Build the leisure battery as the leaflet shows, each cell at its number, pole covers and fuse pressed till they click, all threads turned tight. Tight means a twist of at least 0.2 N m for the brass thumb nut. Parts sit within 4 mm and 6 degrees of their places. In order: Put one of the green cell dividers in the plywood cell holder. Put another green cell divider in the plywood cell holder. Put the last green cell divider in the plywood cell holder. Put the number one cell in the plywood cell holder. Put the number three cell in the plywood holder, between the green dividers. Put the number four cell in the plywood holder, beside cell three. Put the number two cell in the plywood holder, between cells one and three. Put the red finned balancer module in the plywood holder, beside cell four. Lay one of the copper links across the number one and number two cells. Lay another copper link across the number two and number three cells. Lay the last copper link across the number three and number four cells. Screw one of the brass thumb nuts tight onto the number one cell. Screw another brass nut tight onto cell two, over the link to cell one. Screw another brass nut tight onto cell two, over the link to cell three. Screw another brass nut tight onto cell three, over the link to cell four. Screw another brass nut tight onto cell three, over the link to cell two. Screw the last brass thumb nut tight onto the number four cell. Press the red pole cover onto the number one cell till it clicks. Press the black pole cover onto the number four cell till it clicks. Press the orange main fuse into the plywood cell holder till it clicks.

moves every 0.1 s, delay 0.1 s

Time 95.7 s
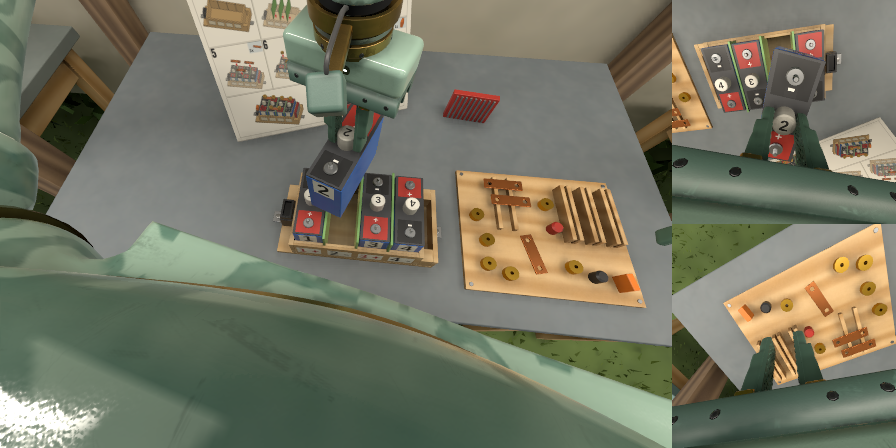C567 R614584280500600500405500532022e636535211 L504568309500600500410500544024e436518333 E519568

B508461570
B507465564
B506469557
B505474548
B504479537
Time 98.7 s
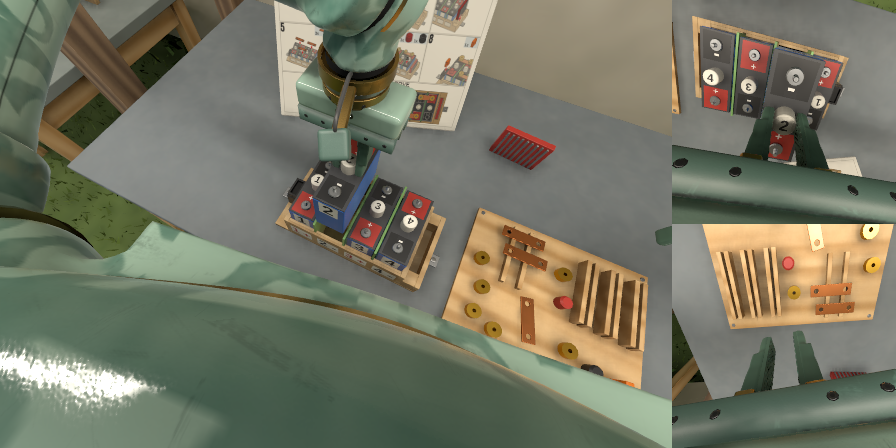C567 R614584280500600500405500532022e636535211 L505580306500600498410501544024e439525334 E519568

L500502499
L499500499
hold
hold
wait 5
L500500499e502507500
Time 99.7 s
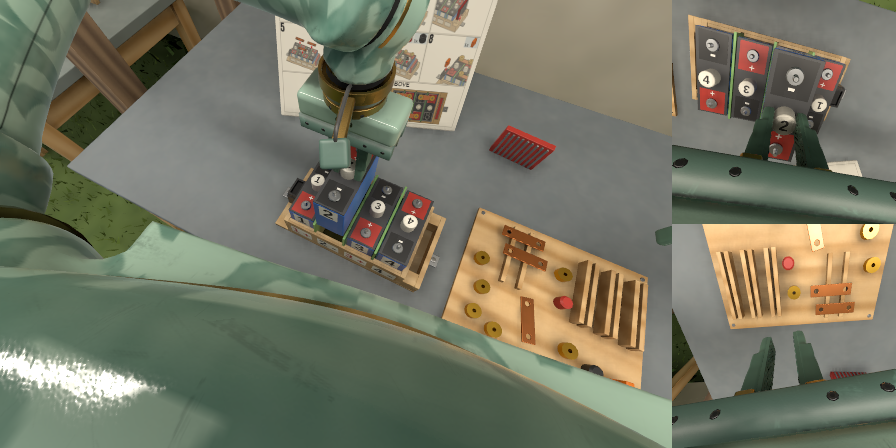C567 R614584280500600500405500532022e636535211 L505582306500600498410501544024e439528334 E519568

L500505499e500511501
L499511499e500512500
L499514499e500512500
L499517499e499514500
L500518499e499514500
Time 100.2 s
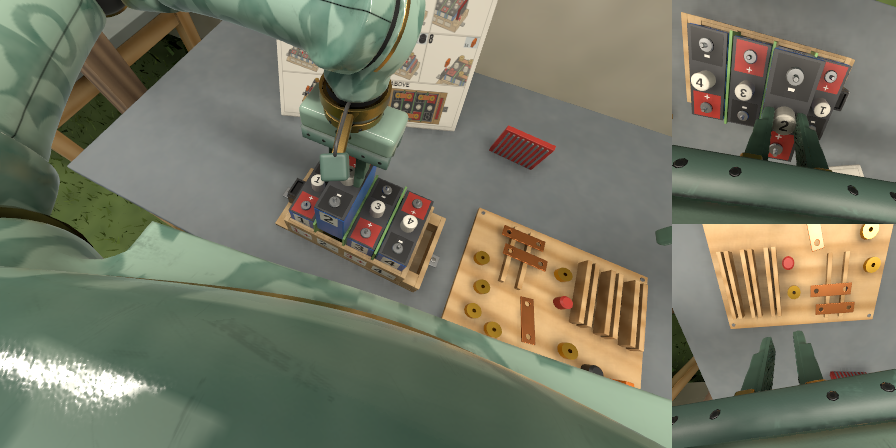C567 R614584280500600500405500532022e636535211 L505587306500600499410501544024e439534334 E519568

L500517500e500514499
L498521496e499517499
L499517498e500514498
L499514498e500511498
L499508498e500507499
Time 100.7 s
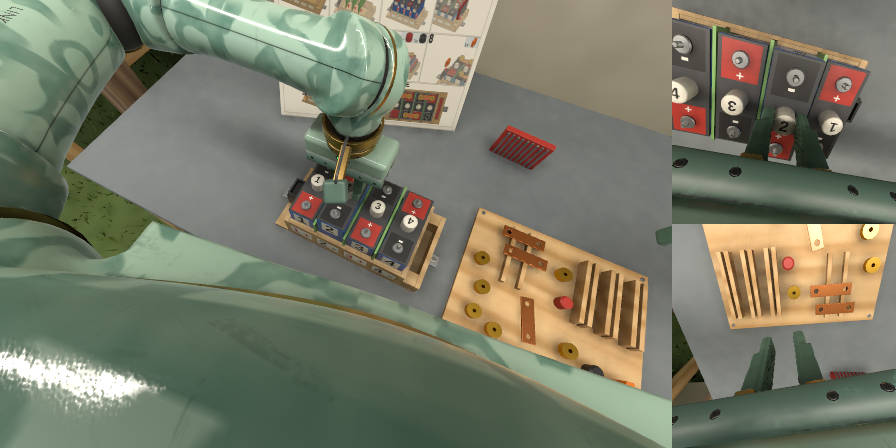C567 R614584280500600500405500532022e636535211 L505599307500600499410501544024e438543334 E519568

L499502499e500503500
L499499499e500499500
L500497499e500498500
Le500498500
hold
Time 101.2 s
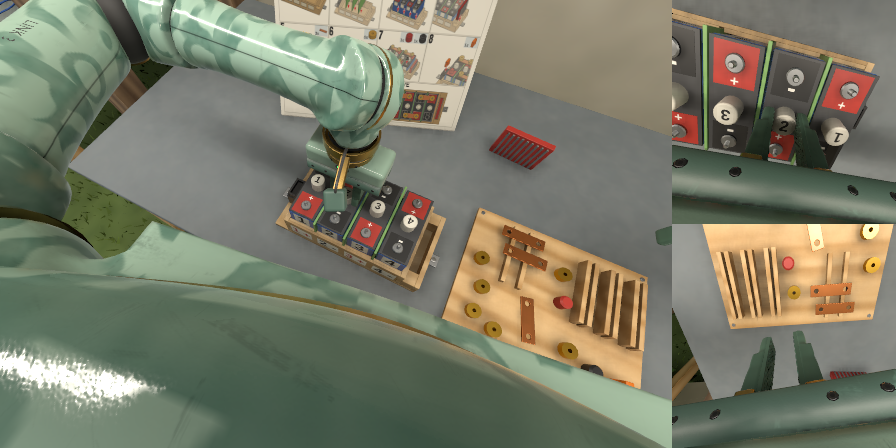C567 R614584280500600500405500532022e636535211 L505602306500600499410500544024e438546333 E519568

L500500499500500500519
hold
hold
hold
R500499501500500500505 L499499500
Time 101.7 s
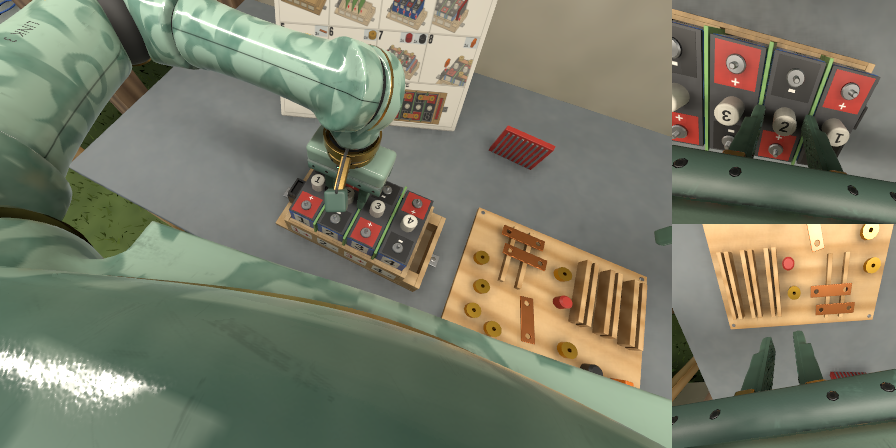C567 R614584280500600500405500532022e636535211 L505602306500600499410500544043e438546334 E519568

R498498507500501500500 L499495500
R496497516500502500514 L499489500
R494496530500504500500 L499480501
R492496542500505500516 L496472502
R491498549500505500500 L487469507
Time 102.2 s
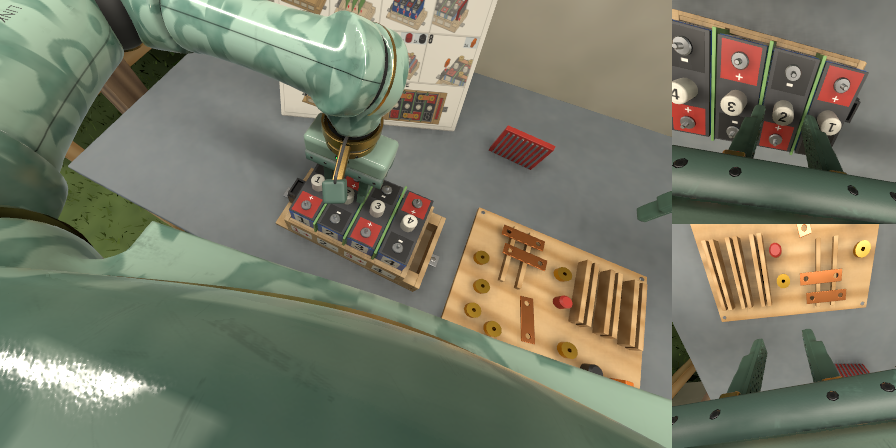C567 R612583290500600500407500536055e636537219 L505596307500600499410500544043e438542334 E519568

R490501552501506500515 L476470514
R489506552501506499500 L465476520
R489510552501506499514 L457482525
R490515551501506500500 L453486527e446498483
R490518550501506500514 L452487527
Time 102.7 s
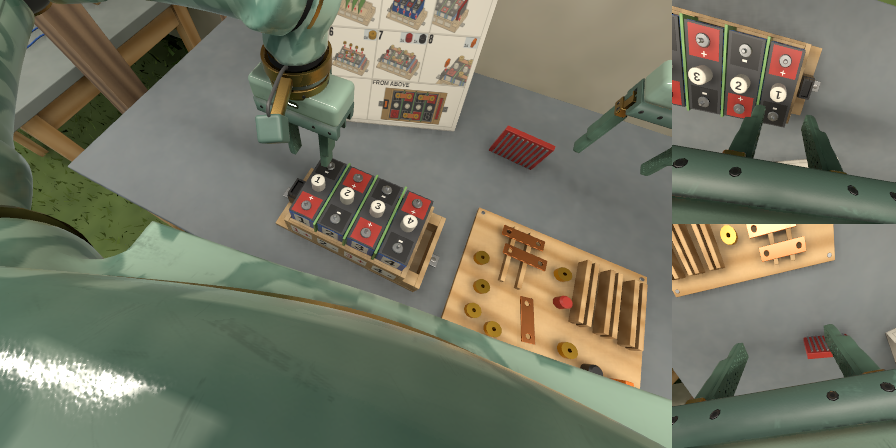C567 R607586317500600499411500545086e630540246 L489583316500600499410501544043e421531331 E519568

R490519549501506499500 L452491525501500501500
R491519547501505499509 L451492525
R492521540501504500500 L450495524
R494522531501504500500 L449497523
R497519518 L449500522
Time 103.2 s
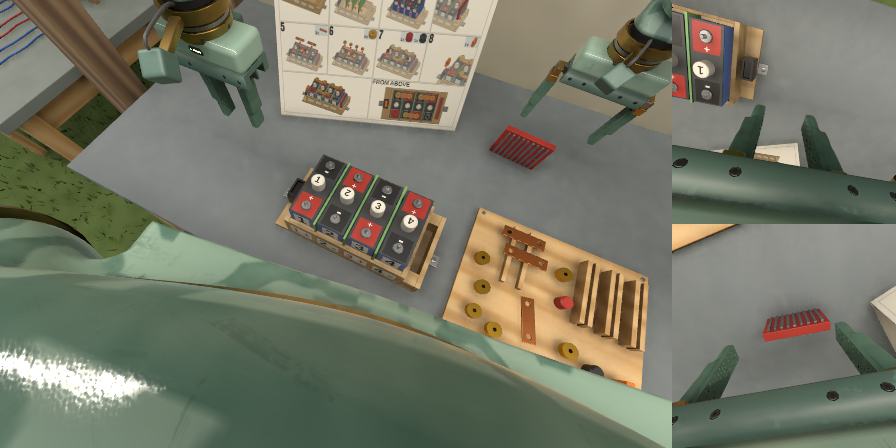C567 R602596341499600499416500554109e616545269 L463578330501600500410501544043e394531317 E519568

R499512508 L451502521
R500506502 L455505518
R501502500 L463509514
L477511509
L490510504
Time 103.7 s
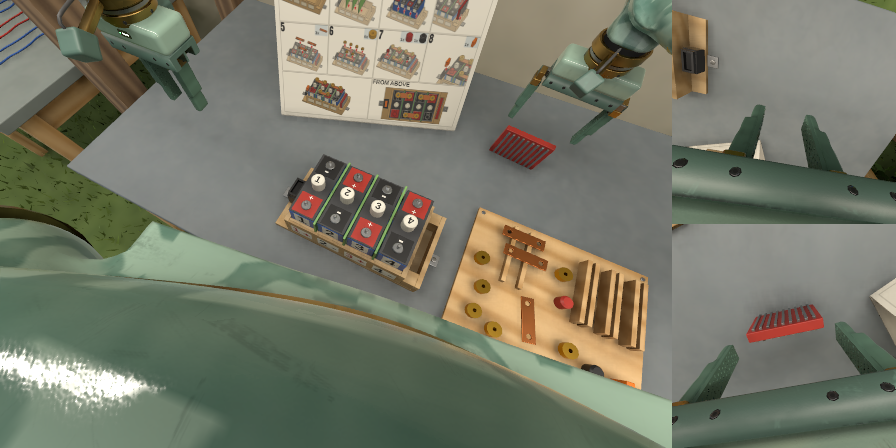C567 R602601344500600500416500555109e611548273 L440581339500600499410501544043e380533302 E519568

L498506501
hold
hold
hold
R500503499
R499508499
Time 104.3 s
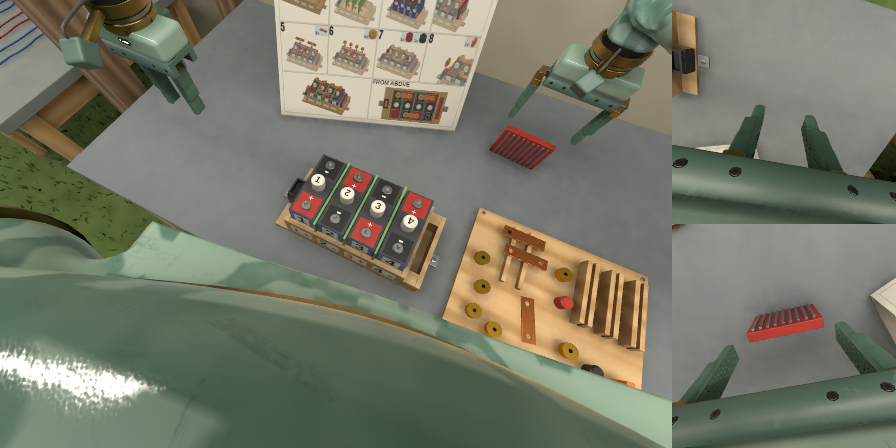C567 R602601344500600500416500555109e611548273 L438584340500600500410500544043e378533300 E519568

R499514500
R499518500
R499519500501501500500
R500516499
R500510499
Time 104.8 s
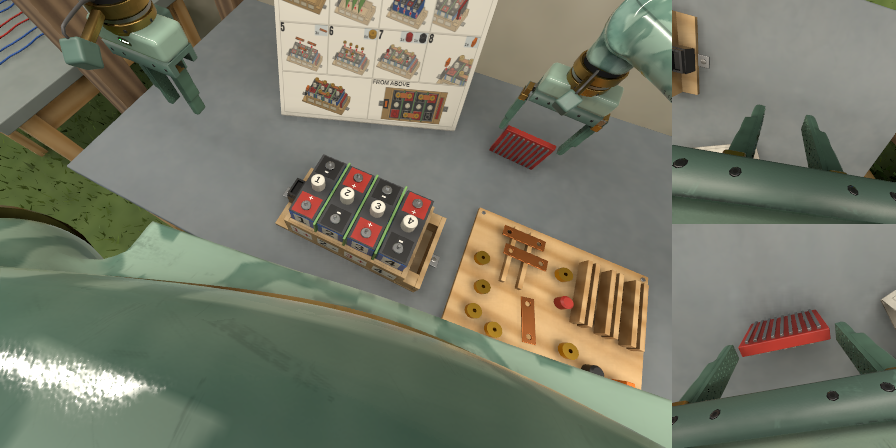C567 R601610344500600500417500555109e610552272 L438584340500600500410500544043e378533300 E519568

R500505500
hold
R500500500
R500500499500500500460
R500499499500500500460
